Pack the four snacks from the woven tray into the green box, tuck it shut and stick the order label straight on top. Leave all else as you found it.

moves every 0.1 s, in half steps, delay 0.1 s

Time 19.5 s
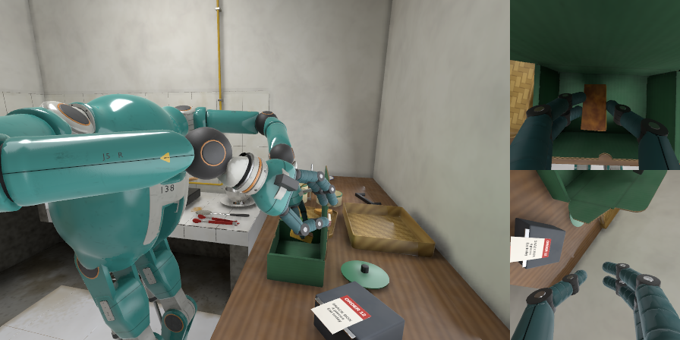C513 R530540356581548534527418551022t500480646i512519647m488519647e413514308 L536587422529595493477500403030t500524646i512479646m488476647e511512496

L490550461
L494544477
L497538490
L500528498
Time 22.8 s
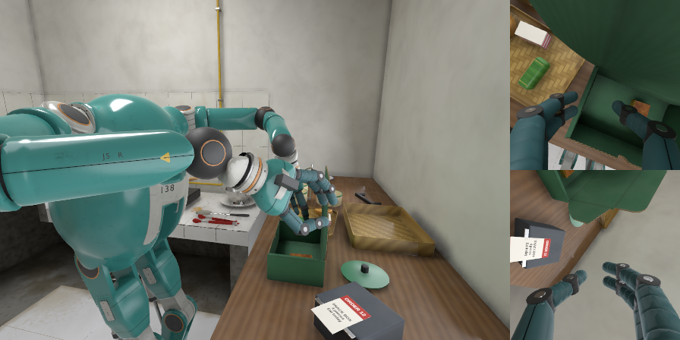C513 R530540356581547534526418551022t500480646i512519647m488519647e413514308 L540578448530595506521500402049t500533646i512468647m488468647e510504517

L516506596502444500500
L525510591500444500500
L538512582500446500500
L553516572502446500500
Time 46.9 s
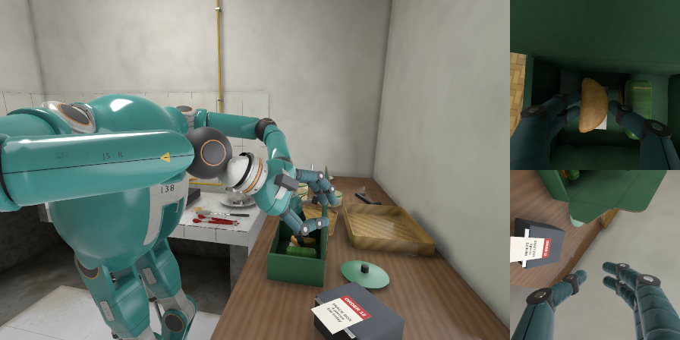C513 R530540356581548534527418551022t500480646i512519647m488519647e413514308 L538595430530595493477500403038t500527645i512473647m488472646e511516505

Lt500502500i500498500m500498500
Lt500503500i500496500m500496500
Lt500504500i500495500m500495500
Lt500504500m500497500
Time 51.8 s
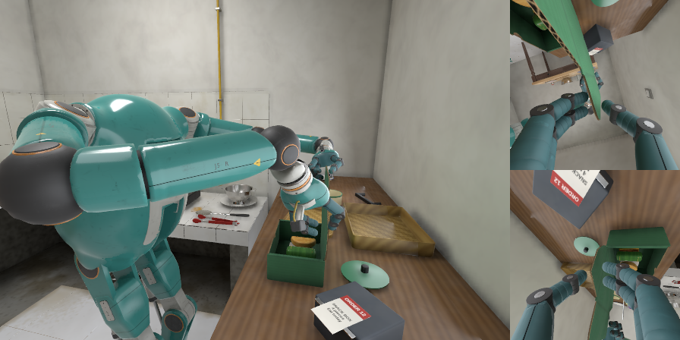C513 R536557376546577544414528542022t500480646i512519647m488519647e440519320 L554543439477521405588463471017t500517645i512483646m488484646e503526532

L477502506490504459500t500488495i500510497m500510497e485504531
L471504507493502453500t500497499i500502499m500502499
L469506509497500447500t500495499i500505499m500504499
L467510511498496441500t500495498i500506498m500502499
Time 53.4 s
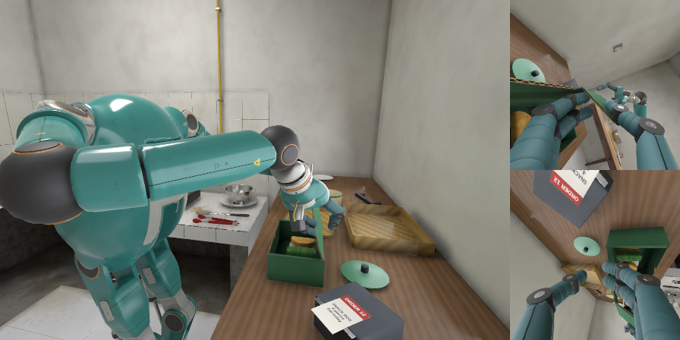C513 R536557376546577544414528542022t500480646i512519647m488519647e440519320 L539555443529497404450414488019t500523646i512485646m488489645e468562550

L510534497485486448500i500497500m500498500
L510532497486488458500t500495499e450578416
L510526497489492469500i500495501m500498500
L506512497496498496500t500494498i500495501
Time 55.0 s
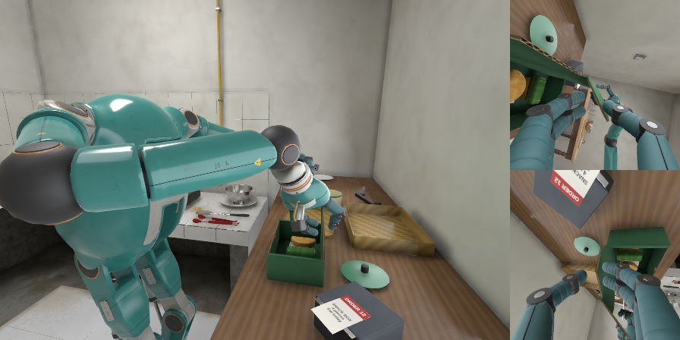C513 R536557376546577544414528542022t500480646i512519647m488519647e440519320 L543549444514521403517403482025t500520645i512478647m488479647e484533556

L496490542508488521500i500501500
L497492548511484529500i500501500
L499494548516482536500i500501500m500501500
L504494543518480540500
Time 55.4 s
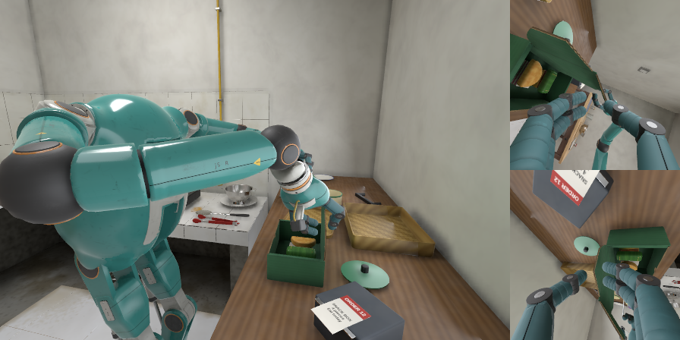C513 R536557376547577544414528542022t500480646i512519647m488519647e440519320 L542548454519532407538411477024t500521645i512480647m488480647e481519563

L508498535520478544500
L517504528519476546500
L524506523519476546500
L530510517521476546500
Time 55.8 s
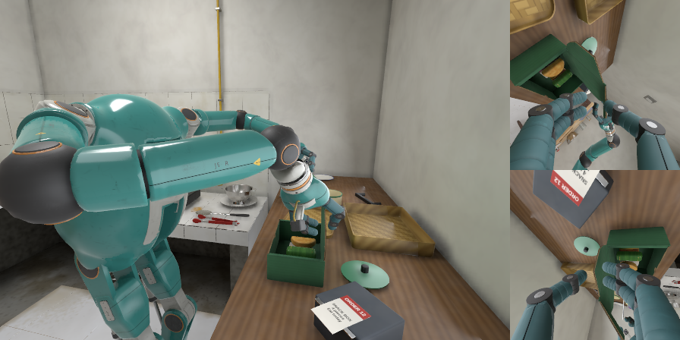C513 R536557376547577544414528542022t500480646i512519647m488519647e440519320 L545548460521549415565429475023t500521645i512480647m488481647e482507563

L535510514521476546500
L537512510520476544500
L537514508520476544500
L535512508518478540500e539486456
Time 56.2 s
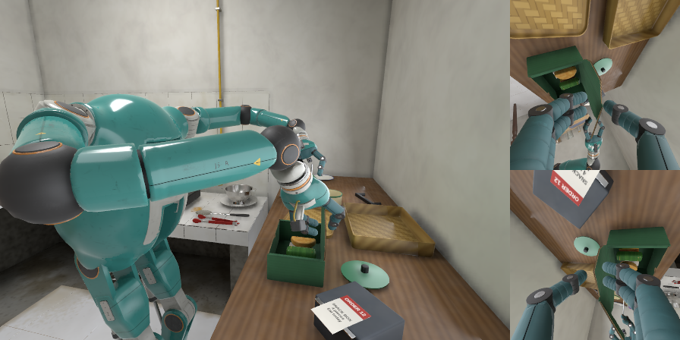C513 R536557376546577544414528542022t500480646i512519647m488519647e440519320 L552551463515567427589458480023t500521645i512480647m488481647e488501557

L530510505516482536500
L520508504511486525500
L512504503507492515500
L506502503503496506500
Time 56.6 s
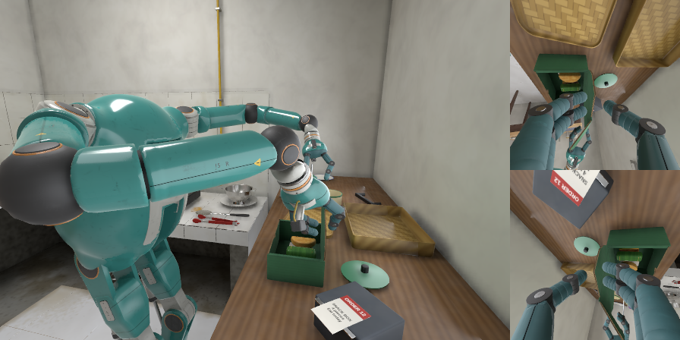C513 R536557376546577544414528542022t500480646i512519647m488519647e440519320 L558553464507576436598481489023t500521645i512480647m488481647e495499549

hold
hold
R499510506498498498500t500502499i500498499m500498499 L497510494500500498500
R501520514498498496500 L495518489500500496500t500496499i500503499m500503499
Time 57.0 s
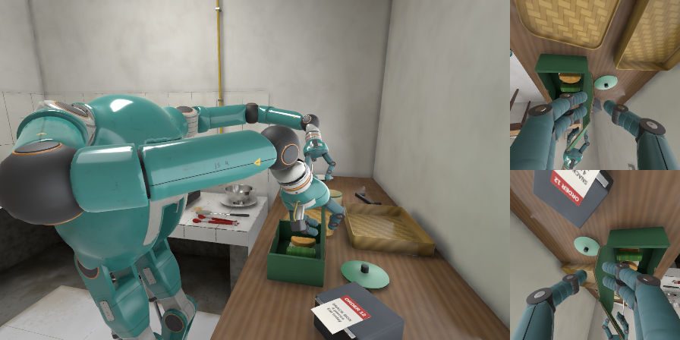C513 R536557376547577544414529541021t500480646i512518647m488518647e440519320 L558554464507577437598483490023t500521645i512480647m488481647e496499547

R510532523498498496500t500505498i500496499m500496499 L494530481498500496500t500497500i500502500m500502500
R517536526t500501500i500501500m500501500 L497534476498500496500t500496499i500504499m500504499
R520534522t500504499i500497499m500497499 L501538472t500499500i500501500m500501500
R515524514t500508497i500494498m500494498 L503534472t500496499i500504499m500504499
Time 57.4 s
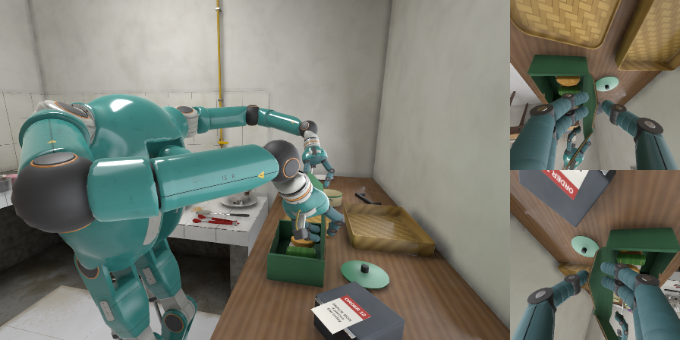C513 R539564381548576544414531540016t500483645i512517646m488517646e443524323 L557561459509576436597480490017t500517645i512483646m488484646e497503546

R507512507t500510497i500492498m500492498 L502530476t500501500i500499500m500499500
Rt500497501i500502501m500502501 L502520482t500497499i500503499m500503499
Rt500493503 L501510492t500502501i500499501m500499501
R500500500t500492503 L500504498t500501501
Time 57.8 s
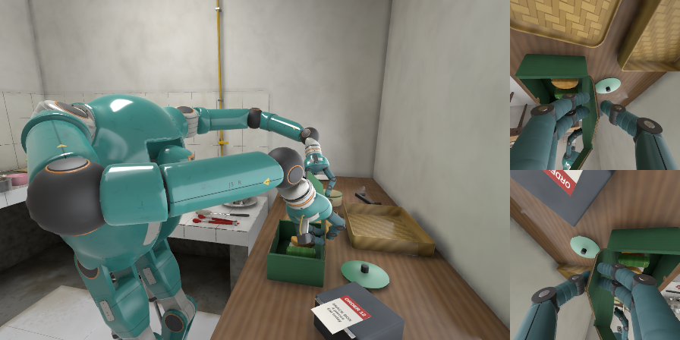C513 R540566382548576544414531540008t500488644i512513645m488513645e444525324 L558565455509576436597480490014t500516644i512485646m488485646e499505543

hold
Rt500503500i500497500m500497500 Lt500497500i500504500m500504500
Rt500505500 Lt500496500i500505500m500505500
Rt500505500i500496500m500496500 Lt500496500i500505500m500505500
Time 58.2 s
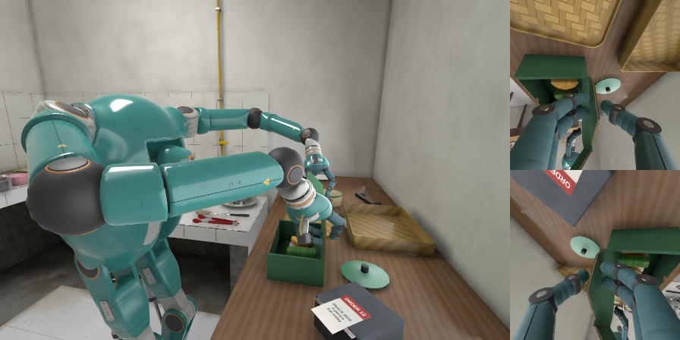C513 R540566382548576544414531540012t500485645i512514646m488514646e444525324 L558566455509576436597480490011t500515645i512486647m488487647e499505543

Rt500505500i500496500m500496500 Lt500496500i500505500m500505500
Rt500505500i500496500m500496500 Lt500496500i500505500m500505500
Rt500505500i500496500m500496500 Lt500496501i500505500m500506500
Rt500505500i500496500m500496500 Lt500496501i500506500m500506500
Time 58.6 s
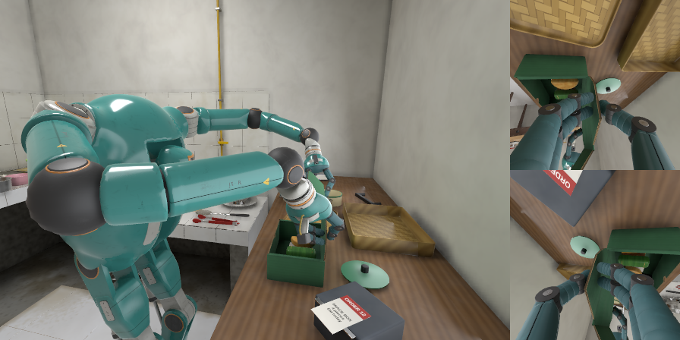C513 R540566382548576544414531540003t500490646i512510646m488510646e444525324 L558566455509576436597480490002t500511646i512491647m488491647e499505543

Rt500500499i500501500m500496500 Lt500499499i500502499m500502499
Rt500505498i500497499m500498499 Lt500492496i500506497m500506497
Rt500512494i500492496m500493496 Lt500485492i500510494m500511494
Rt500519490i500487494m500488494 Lt500481490i500514493m500515493
Rt500519490i500486494m500487494 Lm500514493
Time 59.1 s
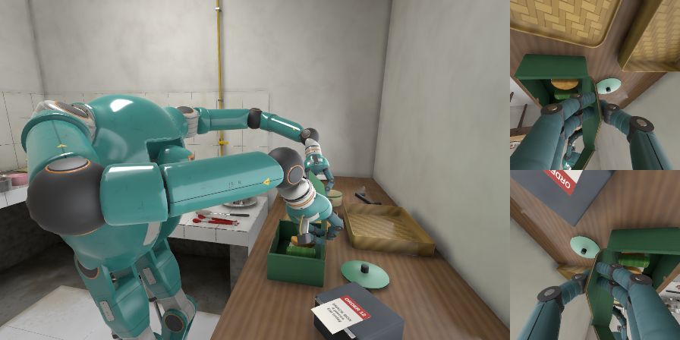C513 R540566382548576544414531540000t500492645i512509646m488509646e444525324 L558566455509576436597480490000t500509645i512493646m488493647e499505543

Rm500487494 Li500514494m500515493
Rt500517491
hold
hold
R498500500500508498500 L498498502500496502500
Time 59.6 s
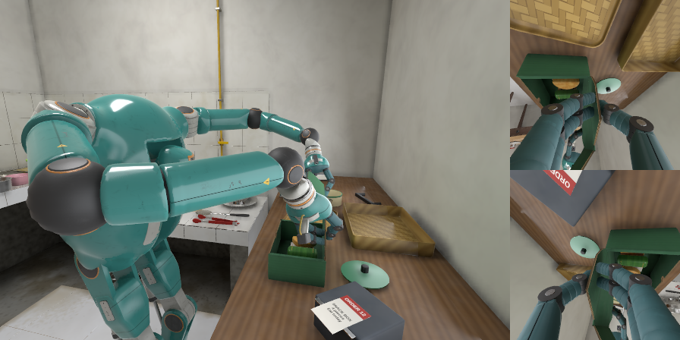C513 R540566382548576544414531540000t500493645i512509646m488508646e444524324 L558566455509576436597480490000t500509645i512494646m488494646e499505543

R494500501500518500500 L494496501501490506500
R487500505502526502500 L490496503501482512500
R485498508504534504500 L486498503500474516500
R483500510505540507500 L482500502500468520500
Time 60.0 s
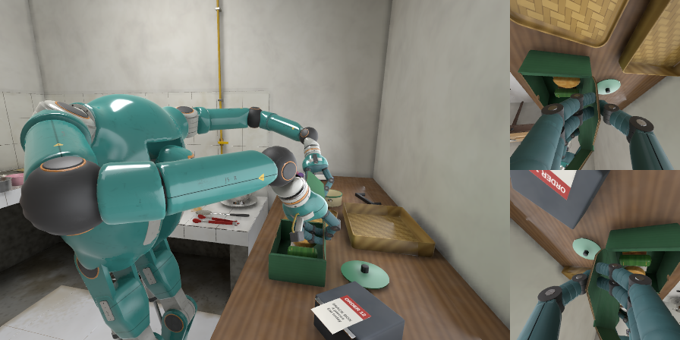C513 R538566383553576538420530552000t500493645i512508646m488508646e443524323 L556565455510577437599487499000t500509645i512494646m488493647e499503544

R483500512507544509500 L480500498498466522500
R484500514509544509500 L478500496496466524500
R486500519511544509500 L479500494494466523500
R486500521513542509500 L479500492490466523500
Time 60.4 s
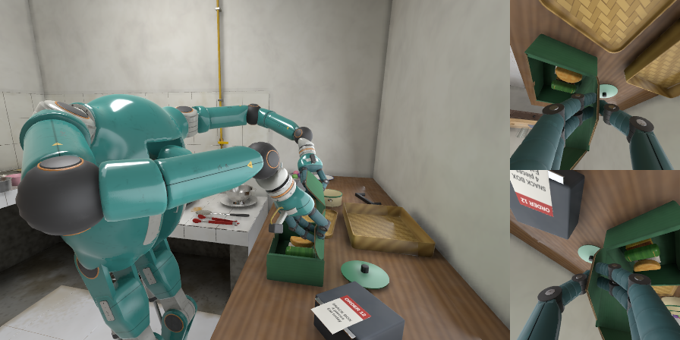C513 R535566384557578526436523573000t500493645i512508646m488509646e443524323 L553566455513578439598500520000t500509645i512495646m488493647e497500545

R487500525515542510500 L479500490488466523500i500511494
R489498525515540510500 L481500486488466519500
R491498525517540508500 L482500484488464517500
R493498525517540506500 L482500482489462513500
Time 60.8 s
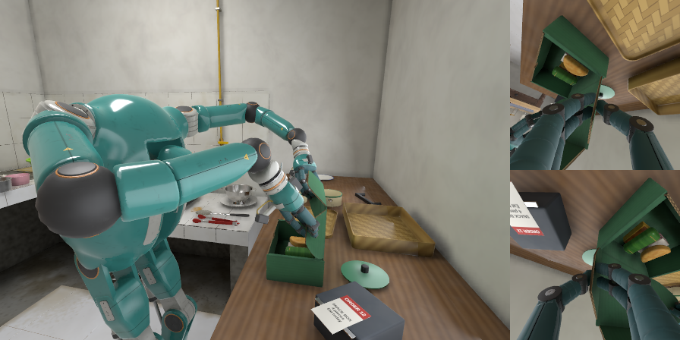C513 R532566388558580514464510593000t500493645i512508646m488508646e447527327 L548566453518575436587519546000t500508644i512495646m488493647e496497547

R495500526518540504500 L482500482489460509500t500487494i500510496m500513494e499454486
R497500526516540502500 L484498482491466505500t500495498i500504499m500505498e504450476
R499498528516540500500 L482498480496474504500t500501500i500499500m500499500
R501502528516542500500 L482500478498484504500t500502500i500499499m500498499
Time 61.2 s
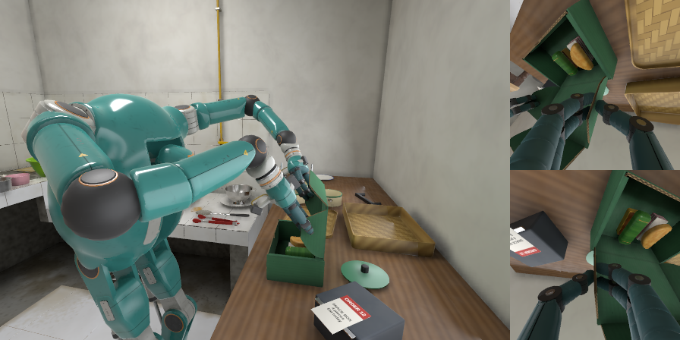C513 R532566392559580508489499599000t500493645i512508646m488508646e449530331 L546565451529572437572527564000t500508644i512494647m488492647e495490545

R503498528514542499500 L484492476t500499500i500501499m500500499
R503498526512540497500 L484494476t500500499i500500499m500499500
R503498524510536497500e524508537 L485496474t500502499i500497499m500496500
R504500517508522497500 L489498475502506500500t500508499i500490499m500490500
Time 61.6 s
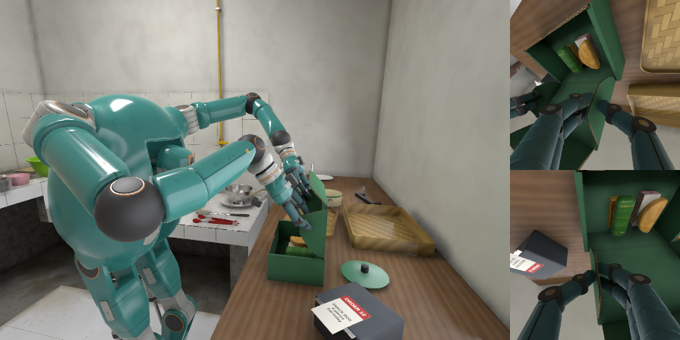C513 R532566397561579496523487597000t500494644i512508646m488508646e456535340 L542565446533572439566529569005t500513645i512491647m488491647e497489543

R501500508506506497500i500487493m500486493 L490498479504514498500t500504500i500494499m500495500
R494506503503498492500 L487502487507524495500t500510500i500489500m500491500e506482483
R489506505499498486500 L483504494507532491500i500494501
R483510506496498479500 L476510503509540487500t500510499i500493501m500492500
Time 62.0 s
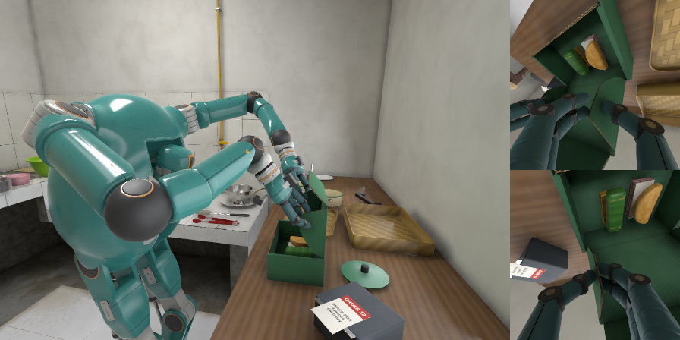C513 R532566398564577495528483595000t500494644i512508646m488508646e454536339 L539565442527574438575525561024t500523645i512481646m488483647e498486540

R477516508493498473500 L471518509512546485500t500508499m500494500
R475522509491498469500 L471522511512550485500t500508499i500495500m500494500
R473526509491500467500t500515493i500486494 L471522511512552485500t500507500i500494500m500493500
R475528509491500467500 L471524511512552485500t500505500m500495500
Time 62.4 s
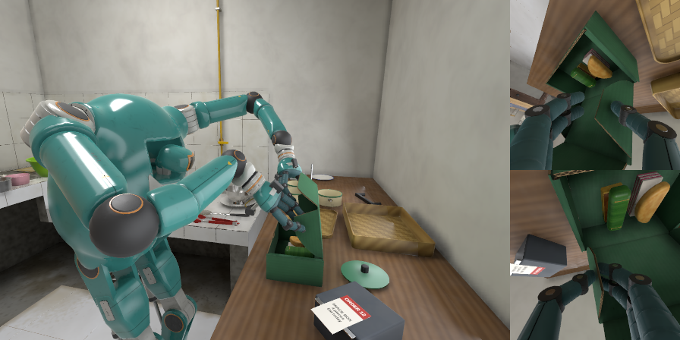C513 R528569399576564492525483595000t500494644i512509646m488508646e450541338 L534568444515576437591514539040t500533644i512476647m488476647e498489541

R477530510491498467500 L473526511512548485500t500506501i500494500m500494500
R479532508491498467500 L475528509509540489500
R481532508491498467500 L477528510507532491500t500504501i500494500m500494500
R485530507493498471500 L479524506505520494500m500496500
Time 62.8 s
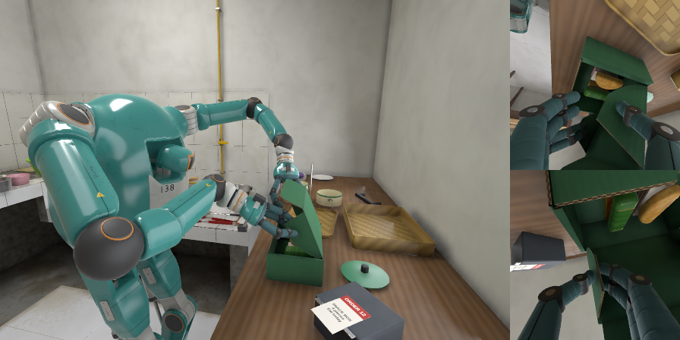C513 R523574400591540488520483596000t500494644i512509646m488508646e442553338 L527574447501581441600502504055t500541645i512469647m488469647e498495543

R487526507495498475500 L483520504502510496500t500504500i500494500m500494500
R491520505496498483500e489518505 L488514501t500502500m500496500
R495514506497498492500 L490508503t500498500i500499500m500500499
L501502514502506498500t500495500i500501500m500502500
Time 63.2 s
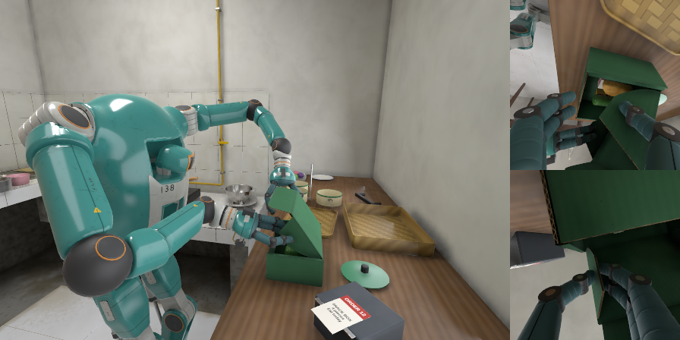C513 R522578401596526488517483597000t500494644i512509646m488508646e439557338 L524578448499582442600499498064t500544645i512464647m488464647e498496543

R500504502498500500500t500514493i500485492 L513496528502512496500t500492500i500505500m500505500
R500504502 L532490540503526492500t500498500i500502500m500502500
L552484546503540486500t500493499i500507499m500506499
L569472535506552483500t500487498i500512498m500511498e509506487
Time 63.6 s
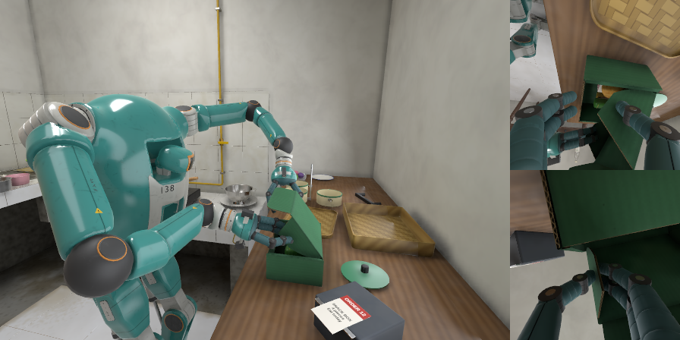C513 R521578401596524487517483597000t500494644i512509646m488508646e439558339 L526577453496583444599497488055t500539645i512466647m488467647e497497546

L577462518506560481500t500484497i500513497m500513498e524504462
L573454492506564479500t500499501i500501501m500500501e536504439
L566454469506564479500t500498502i500501502m500501502e542502422
L554458441506562479500t500499502
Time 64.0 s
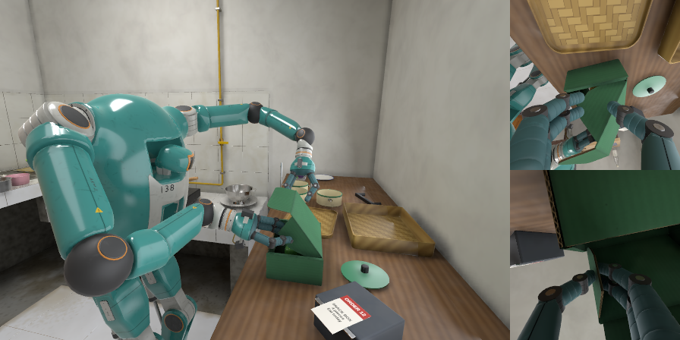C513 R521578401596525488517484597000t500494644i512508646m488508646e439558339 L543568457484587453581484444035t500528644i512476646m488475646e503499535

L542462422506562477500i500505500m500504500
L514476421508562477500t500495500m500504500
L485490428508562479500t500496499i500504499m500504499
L470500441506560479500t500490497i500508498m500508498
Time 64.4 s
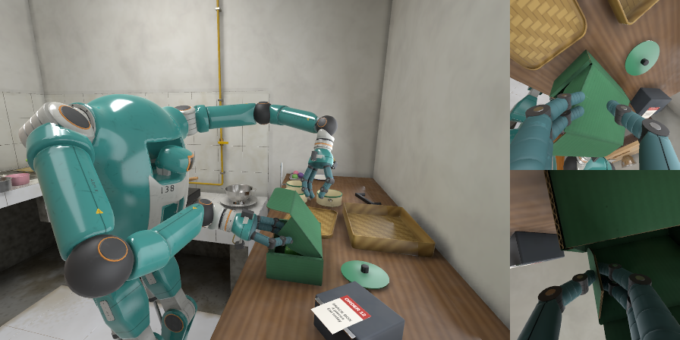C513 R521578401596525488517484597000t500494644i512508646m488508646e439558339 L548562442479592466544478413029t500524645i512479647m488478647e510499514

L469504449504556480500t500495500i500505500m500505500
L470510461504548482500
L473514469503538486500t500499502i500501501m500502501
L484510484503522492500t500498500i500502500m500502500
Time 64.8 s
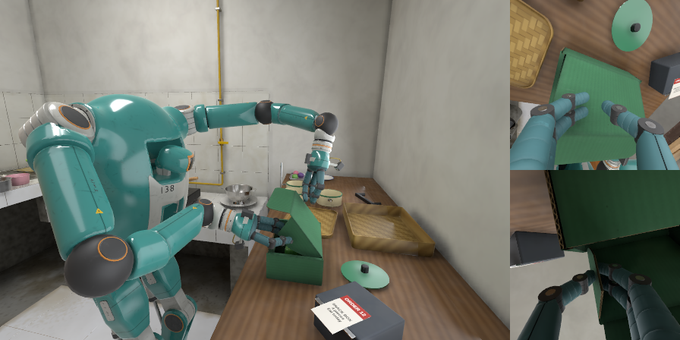C513 R521578401596525488517484597000t500494644i512508646m488508646e439558339 L542563432481596478504478403018t500518645i512484646m488483646e511498505

Lt500498500i500501500
L500500500500502500500t500495498i500504499m500503499
Rm500485492 Lt500499500i500500501m500500501
Li500499500
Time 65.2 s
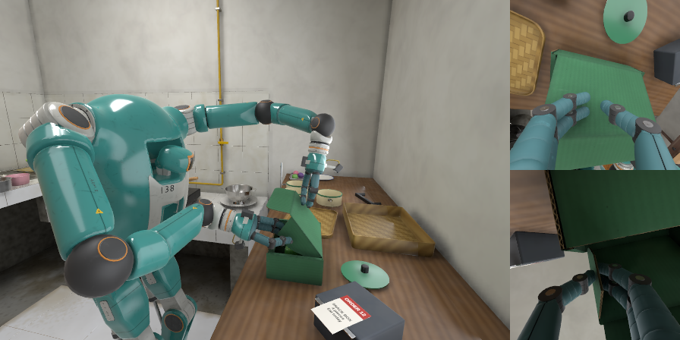C513 R521578401596525488517484597000t500494644i512508646m488508646e439558339 L540564430482596480497479402012t500515645i512486646m488486646e511498505

L500502500t500502501
L493506505500498500500i500499500m500499500
Rt500511495i500488495m500488494 L485510512500498502500
Rt500504498i500495498m500495498 L487508513500498502500
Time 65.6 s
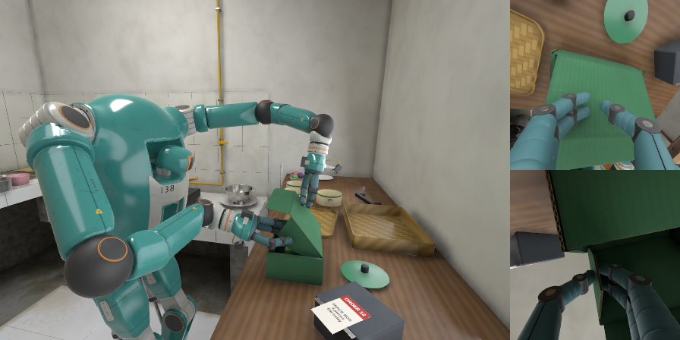C513 R521579401596525488517484597000t500494644i512508646m488508646e439558339 L539565431482596480498479402013t500516645i512485647m488487646e511498506

Rt500499500i500501500m500501500
Rt500498500i500502500m500502500 Lm500496501
Rt500497500i500504500m500503500 Lm500496502
Rt500497500i500505500m500504500 Lm500495502
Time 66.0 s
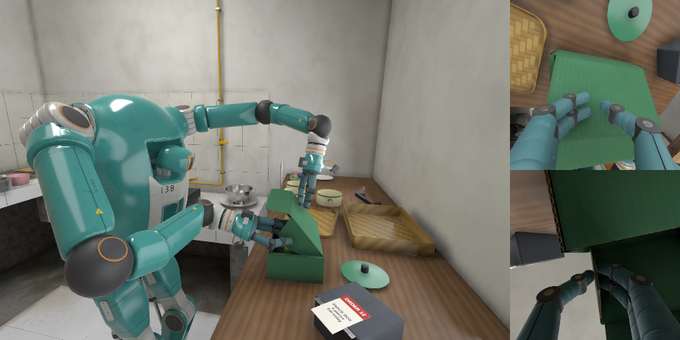C513 R521579401596525488517484597003t500490645i512510646m488511646e439558339 L539565432481596479498479402013t500516645i512485647m488487645e511498508

Rt500492500i500506500m500505500
Rt500492500 Lm500495502
Rt500493500m500503500 Lm500494502
Rt500495500
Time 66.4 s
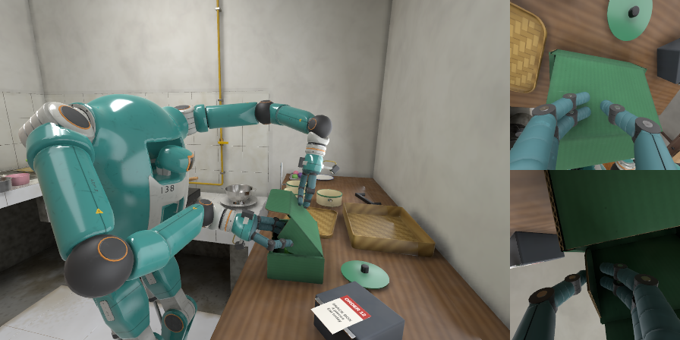C513 R521579401596525488517484597017t500482645i512516646m488515646e439558339 L539565432481596479499479402013t500516645i512485647m488487646e511498507

Rt500499500 L498502500m500494502
Rt500502500 Lm500493502
Lm500493503
hold
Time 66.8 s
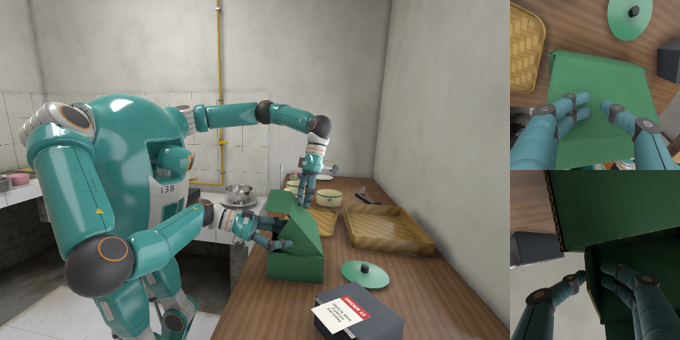C513 R521579401596525488517484597017t500482645i512516646m488516646e439558339 L538565432481596479499479402014t500516645i512485647m488486646e511498507

hold
hold
R488500501
R474498501
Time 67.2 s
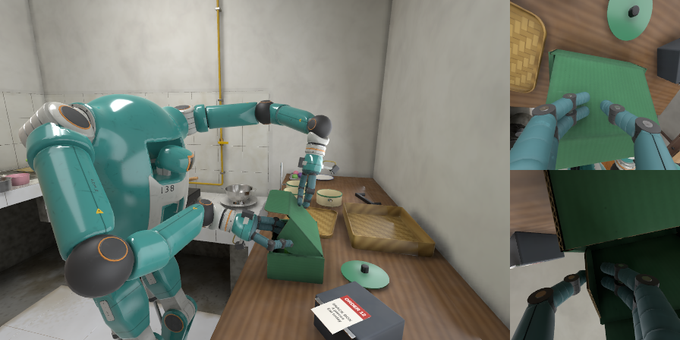C513 R521579401596525488517484597017t500482645i512516646m488516646e438558339 L538565432481596479499479402015t500516645i512485647m488484647e511498507

R457496504504502500500
R445494504510504503500t500499500i500502500m500501500 Lm500495501
R442492494517506508500
R450490477527508513500t500498500i500503500m500503500e467496472
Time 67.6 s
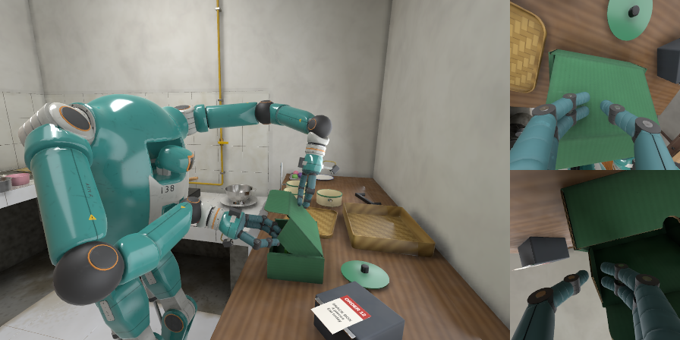C513 R510578401595529487520478595018t500482645i512517646m488517646e433561337 L538565432481596479499479402015t500516645i512485647m488484647e511498507

R468488456537510516500 Lm500496501
R486486444542514518500t500497500i500503500m500504500
R498484443544514521500
R505476450544514521500t500496500i500504500m500504500 L500502500m500498501
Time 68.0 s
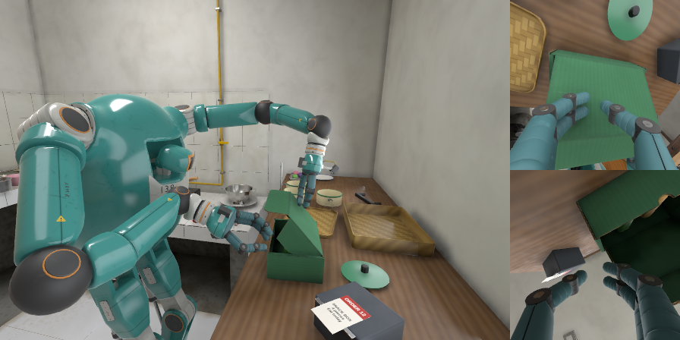C513 R505575391589544490532455583024t500479645i512520646m488520646e425556328 L538565432481596479499479402015t500516645i512485647m488483647e511498507

R511466467546514521500
R516458486546514521500t500496500i500504500m500504500 Lm500499501
R518450498546514521500e525470493
R518450504546516521500t500495500i500504500m500504500e528472497
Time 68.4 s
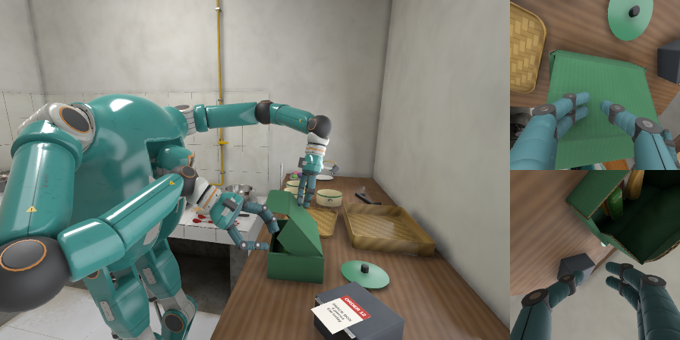C513 R508567387580559499548436560032t500475645i512524646m488524646e426549323 L538565432481596480498479402015t500516645i512485647m488483647e511498507

R520450504546516521500i500504500e526478501 Lm500499500
R519450506546514521500t500496500i500504500m500504500 Lm500499500
R523454512546512521500
R528458519544512521500
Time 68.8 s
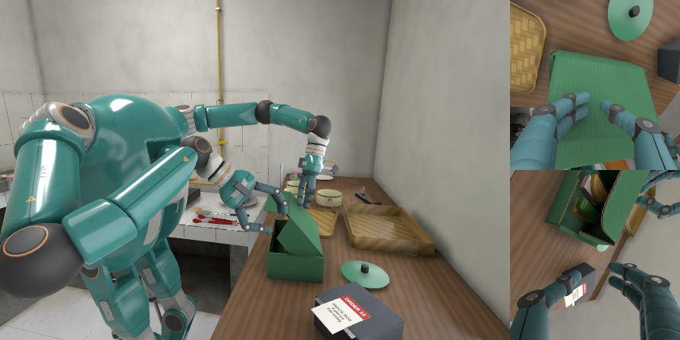C513 R512556389571569513564429530041t500470645i512528646m488528646e432545324 L538565432481596480498479402015t500516645i512485647m488484647e511498507

R526470519536510518500 Lm500500501
R521478514527508513500 Lm500501500
R509490507514506505500
R502496502504502500500
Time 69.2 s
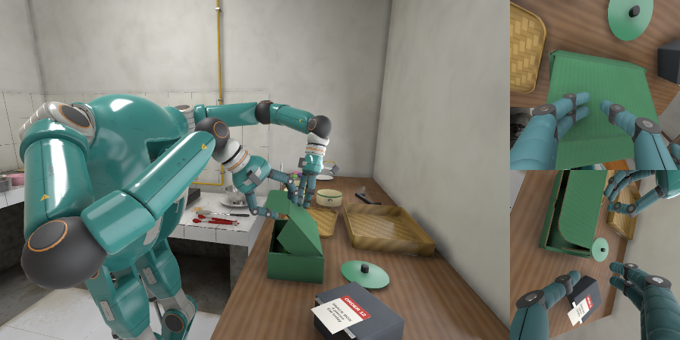C513 R516551392565572524572431512042t500470645i512529646m488529646e437545327 L538565432481596480498479402015t500516645i512485647m488484647e511498507

hold
hold
R500496520506502503500
R500490542513504507500 Lm500501500
R499482570521506510500
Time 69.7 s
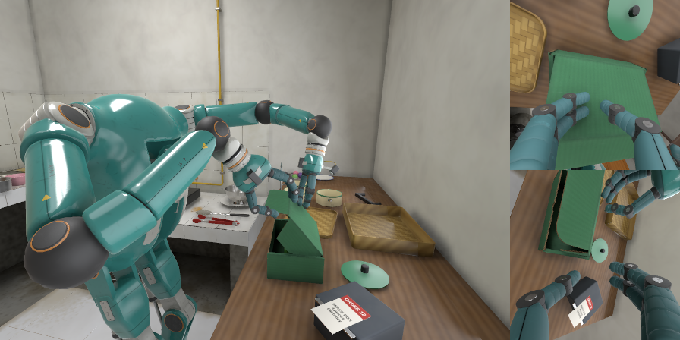C513 R516550395564572525573432509042t500470645i512529646m488529646e439546330 L538565432481596479498479402015t500516645i512485647m488484647e511498507

R497478586525508511500
R500484593523506510500
R505496589517504508500
R509508585
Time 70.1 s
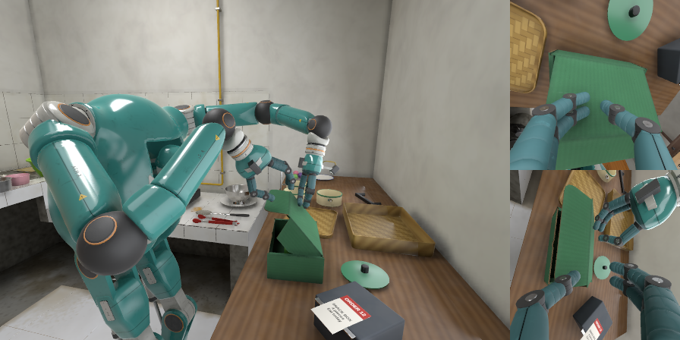C513 R516547413560572534578438495042t500470645i512529646m488529646e450548342 L538565432481596479498479402014t500516645i512485647m488485647e511498507

R512516580
R507524563500500500500
R503530545
R500532522 Lm500499500
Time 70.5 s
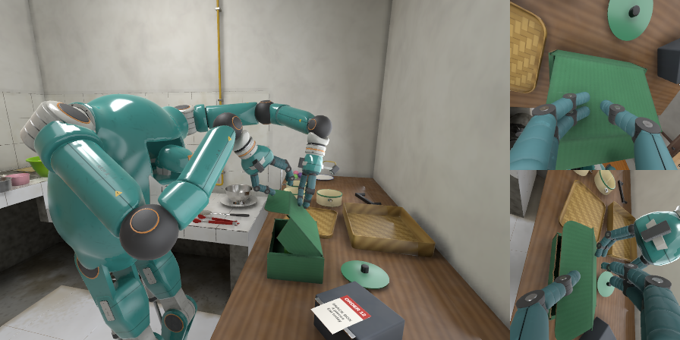C513 R518551428559572536579439493042t500470645i512529646m488529646e455550352 L538565432481596479498479402014t500516645i512485647m488486647e511498507

R497532508 L502502498498498498500
R498532502 L521514490496492483500
R498532500 L542530480493488467500
R502530500t500498501 L556550468492490457500
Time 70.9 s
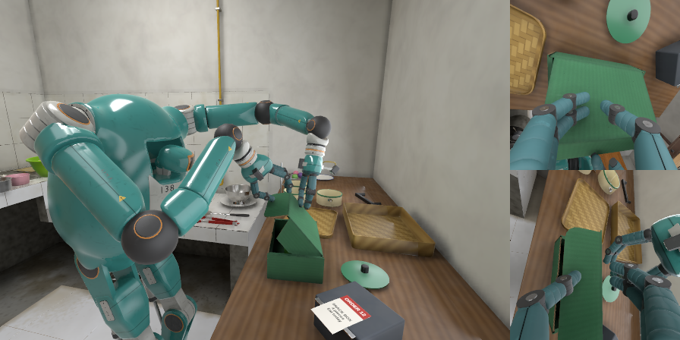C513 R517557430560572536579439493040t500471645i512529646m488529646e452554352 L542567431490597477500477403015t500516645i512485647m488485647e511499508

R504526498 L561570458492496457500e503518470
R508522499t500497501 L557586452495500467500e505538450
R512522497 L549590453496500477500
R514524497 L519574468
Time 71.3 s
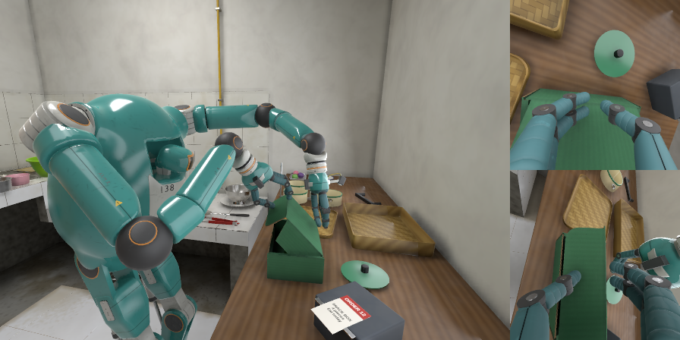C513 R518562430559572536579439493041t500471645i512529646m488529646e451556352 L554583421516595473496473404015t500516645i512485647m488485647e512507499

R517522496t500498501 L496540483
R514524497 L491516493
R512530497
R510530497 L496506500500500500500
